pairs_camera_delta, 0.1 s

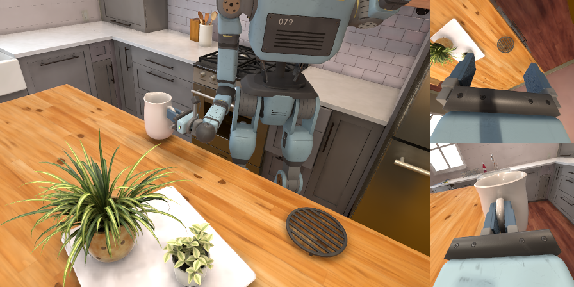R -174 -121 1120, -80 -47 37, 58 -43 69, 12. L 264 -403 701, -7 82 56, 100 5 5, 94. Camera 684, 7 -82 -56

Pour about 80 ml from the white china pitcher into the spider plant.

R: position x=+3 y=-26 z=-35 rotation rx=+0.5 ry=-2.6 rz=-0.7 grip=-12 | L: position x=+1 y=-1 z=+0
